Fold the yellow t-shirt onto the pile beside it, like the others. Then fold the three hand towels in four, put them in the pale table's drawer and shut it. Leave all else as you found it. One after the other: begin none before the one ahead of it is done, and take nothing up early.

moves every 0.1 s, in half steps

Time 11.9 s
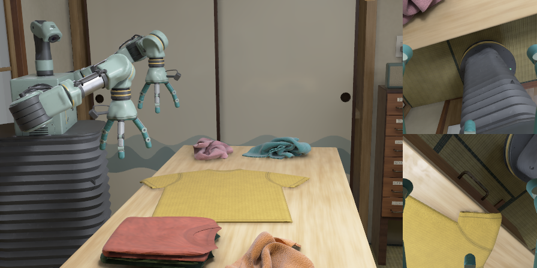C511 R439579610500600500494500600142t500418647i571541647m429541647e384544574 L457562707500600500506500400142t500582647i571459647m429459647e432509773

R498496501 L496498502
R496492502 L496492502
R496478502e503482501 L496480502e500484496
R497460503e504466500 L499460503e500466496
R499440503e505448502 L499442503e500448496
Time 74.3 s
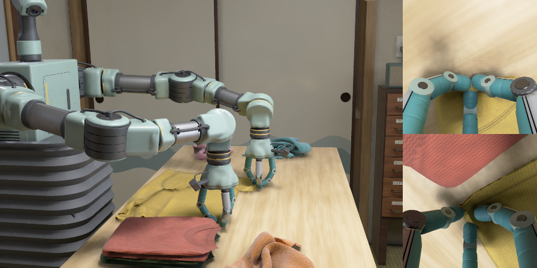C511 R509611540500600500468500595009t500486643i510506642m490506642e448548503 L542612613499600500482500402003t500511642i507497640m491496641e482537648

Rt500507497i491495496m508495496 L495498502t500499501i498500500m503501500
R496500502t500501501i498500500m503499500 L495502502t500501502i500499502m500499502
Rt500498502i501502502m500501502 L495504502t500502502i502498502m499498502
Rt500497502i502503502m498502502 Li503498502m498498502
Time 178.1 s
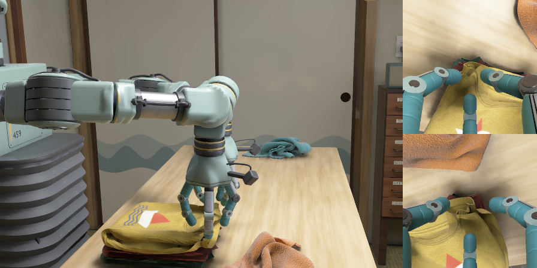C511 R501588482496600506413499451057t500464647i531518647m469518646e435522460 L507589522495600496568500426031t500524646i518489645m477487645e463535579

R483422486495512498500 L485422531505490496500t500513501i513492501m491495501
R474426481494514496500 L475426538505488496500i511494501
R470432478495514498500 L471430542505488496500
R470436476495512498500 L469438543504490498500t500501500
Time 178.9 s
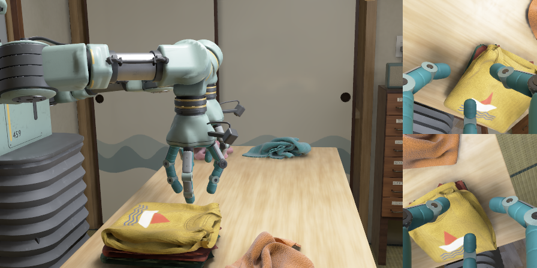C511 R494569475499600500407499463056t500464647i531518647m469518646e427509453 L500570533500600500575500434056t500536646i531482647m469482646e468523595

R489478496498504501500 L489478514e501496506
L493486510500498500500
hold
hold
hold
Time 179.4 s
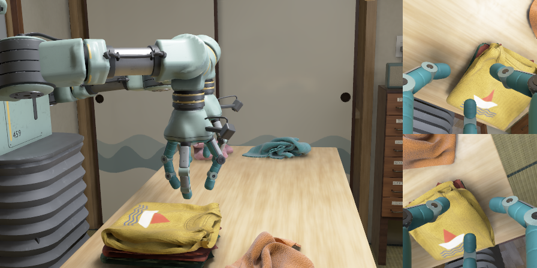C511 R493567474499600500407499464056t500464647i531518647m469518646e426507452 L499568534500600500576500435056t500536646i531482647m469482646e468523596

R497506508t500505500i496498500m503498501 L498506495t500496500i496502500m503501500
R498514514500498500500t500513500i489494500m510494501 L498514486500502500500t500488500i490506500m510505500
R499528527500496500500t500512500m510494500 L498528470500504500500t500488500i490506500m510505500
R501540537499494498500t500506500i495497500m505497500 L501538458500506500500t500499500i498501500m501501500
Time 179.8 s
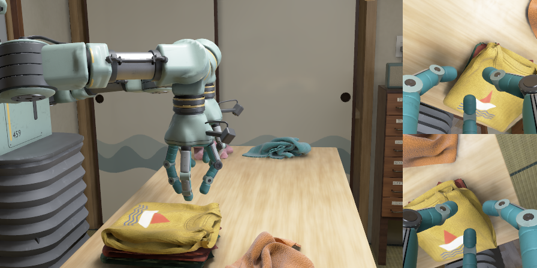C511 R493570476499600500407499463035t500475647i522513647m477513647e427509453 L499571531500600500575500434036t500525647i523487647m477486646e468524594

R503548545499492498500i498499499m502499499 L500546447499508498500t500494498i491505497m509505497
R502552548499492498500t500505499i494497498m506497498 L499550445499508498500t500497500i497501500m502502500
R502550543502492499500t500501500i498499500m503498500 L499550450499508498500t500494498i493504497m506504498
R499552538502492499500t500503499i496498499m504498499 L499550459500508500500t500488496i485508493m514508494
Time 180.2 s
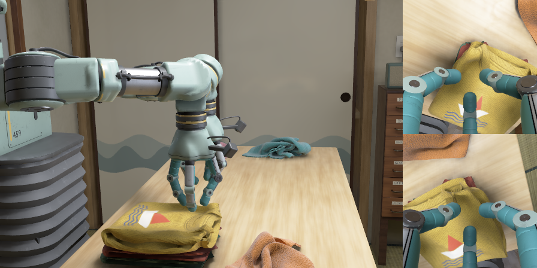C511 R494579483500600500409500459028t500478647i519511646m481511646e430513454 L500579522500600500572500430025t500521645i517490645m482490645e465528584

R499554527t500499500i501501501m500500501 L498554472500506500500t500499500i499501500m501500500
R499558518499494498500 L497558484t500497499i496503499m505503499
R498562510 L498562495499502498500t500507503i509495504m492496504
R498564505 L496564502i507496503m494497503
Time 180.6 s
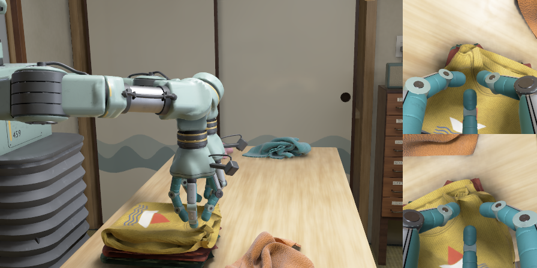C511 R494589486500600500410500456029t500477646i519511647m480511647e431519455 L500589518500600500570500429021t500520645i515492644m484491645e463534579

R496556502i501500500 L497556503
R498540501 L497542503
R498522501 L497522503
L497508503
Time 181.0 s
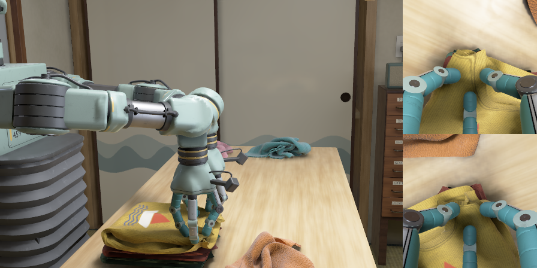C511 R494596486500600500410500456030t500477646i520511647m480511647e432524455 L500596518500600500570500428029t500523646i519489646m480489646e463539579

hold
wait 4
R496498502
L497500503
R497500503
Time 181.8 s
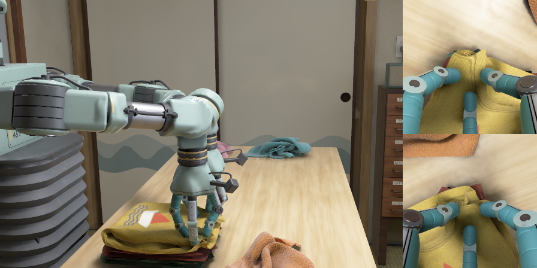C511 R494597486500600500410500456030t500477646i520511647m480511647e432524455 L500597519500600500570500428029t500523646i519489646m480489647e463539579

L497502503
hold
L496502502
R498498501
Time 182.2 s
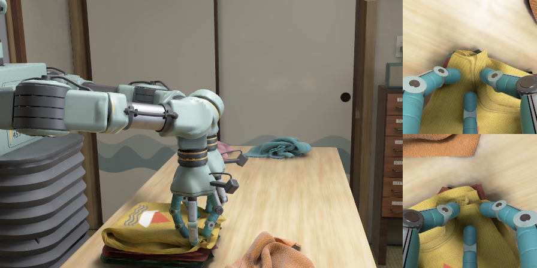C511 R494597486500600500410500456030t500477646i520511647m480511647e432525455 L500597518500600500570500428029t500523646i519489646m480489647e463540579

R498500501 Li501499500
Li501499501m500499500
hold
R497500503 L495500504
hold
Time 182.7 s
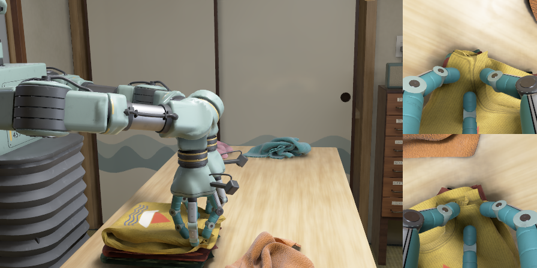C511 R494597486500600500410500456030t500477646i520511647m480511647e432525455 L500598518500600500570500428030t500523646i520489647m480488646e463540579

hold
R498498501
R497498499 L499500507
R498500495 L500500511
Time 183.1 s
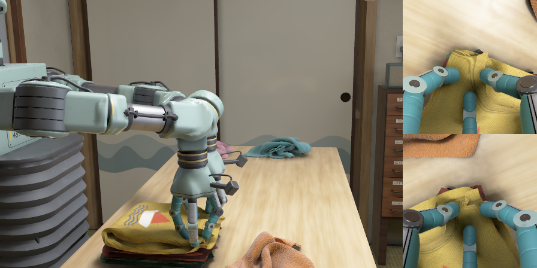C511 R494598486500600500410500456030t500477646i520511647m480511647e432525455 L500598519500600500570500428029t500523646i520489647m480488646e463540579

R497500493 L501500513m499500501
R498498490m499500500 L501498513i501499500
R498498490 L501498513
R498498490 L502500514
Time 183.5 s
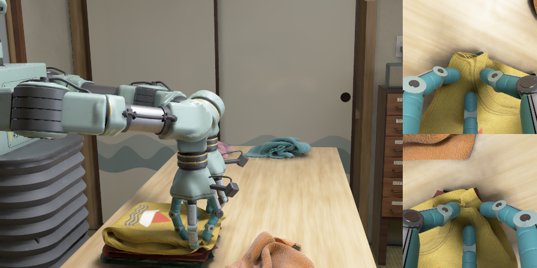C511 R494598484500600500410500456030t500477646i520511647m479511647e431525454 L501598520500600500570500428030t500523646i520488647m479489647e464540581

R497500493 L500500515t500501500m501499500
R497500493m501501499 L500500515
Li500501500m502499500
hold
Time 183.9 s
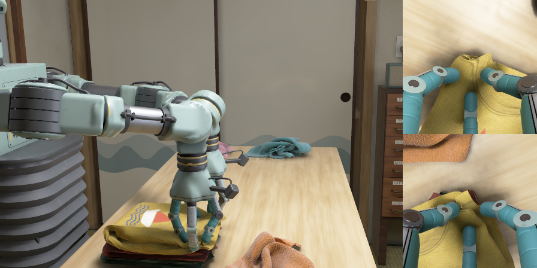C511 R494598483500600500410500456030t500477646i520511647m480511646e431526453 L501598522500600500570500428031t500524646i520488647m479489647e465540583

R498498501
Lm502498499
Rm500501501
Lt500499500m503498499
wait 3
Lt500500501m501499500
hold
hold
R497496503t500499500m500502500 L497496503
R497488503t500490500i508505500m492506500 L497488503t500510500i507495500m492495501
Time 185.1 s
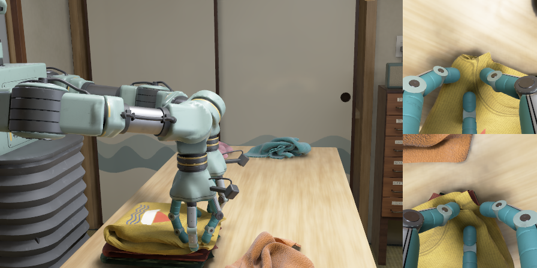C511 R494598482500600500410500456031t500476646i520512647m480512647e431526453 L501598522500600500570500428030t500523647i520489647m480488646e465541583

R495476504t500490500i509505500m489508500 L495478504t500513499i508495500m489493500
R493462503m489507500 L493464503t500511499m489493500
R487452506500502500500m495503500 L486456504500498500500t500503499i504498500m493496500
R477452508500514500500m500499500 L476454504500488500500t500499500i502499500m499500500
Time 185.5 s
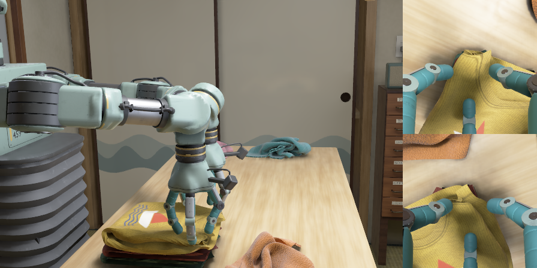C511 R493593483500600500410500456052t500467646i528516647m469519647e430523453 L500593522500600500570500429052t500535646i528484647m469481646e465538584

R464456512500528500500 L462458508500474500500m502502500
R444464517500536500500m502498500 L445464509500464500500
R428470520500540500500 L429470512500460500500
R415476521500542500500 L418476513500460500500
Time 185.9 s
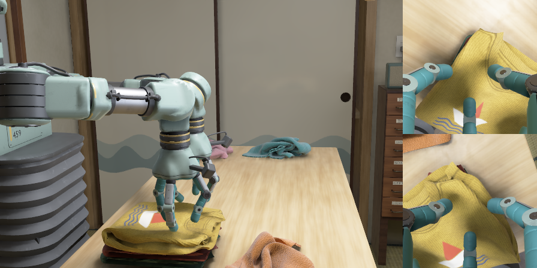C511 R484587485500600500403500475050t500467646i529516647m471517647e426519448 L492587523501600500583500444050t500533647i529484647m471483646e467536588

R411482521500542500500 L410482514500460500500
R410488523501540502500 L410490514500462500500
R411494522501538502500 L410496514501464502500
R412500524501536502500 L410502514501468502500
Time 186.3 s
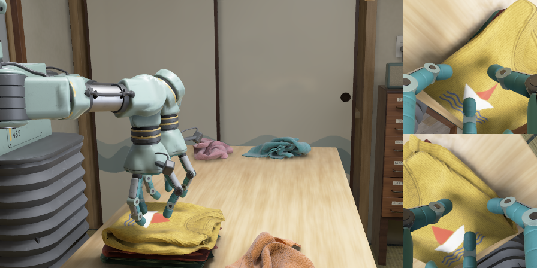C511 R470586489500600500400500498050t500467646i529516647m471517647e419519442 L477586525501600500593499463050t500533647i529484647m472483646e468538594

R412506524501534502500 L410504514499470503500
R420510523500532500500 L418510513498472501500e501518513
R437514520500530500500 L433514513500474500500e501510506
R457526513498522501500 L458528508500482500500
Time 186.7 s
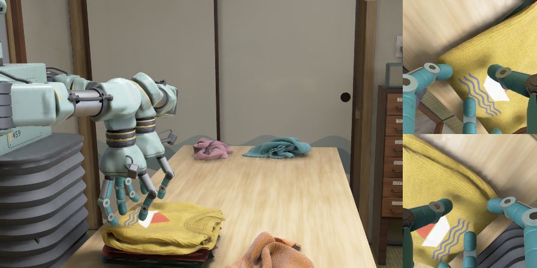C511 R459587492501600500401501514050t500467646i529516647m471517647e414521437 L465588527501600500597499476050t500533647i529484647m472483646e468541596

R477538508 L476538506501490502500
R491542504 L491542504
R497536503501500502500 L497536503
R497522503 L496522502
